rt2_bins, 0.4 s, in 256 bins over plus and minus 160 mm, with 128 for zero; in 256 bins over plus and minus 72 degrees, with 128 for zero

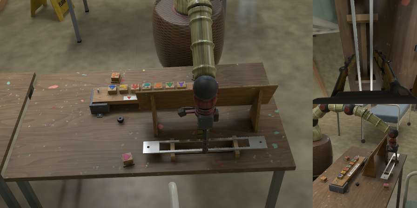R 767 -269 55, -1 1 -100, -94 35 1, 61. Base. Camera 1591 -682 1160, -69 20 -70, 35 94 -7

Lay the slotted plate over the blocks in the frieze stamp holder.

0 128 128 128 128 128 128 165 128 128 128
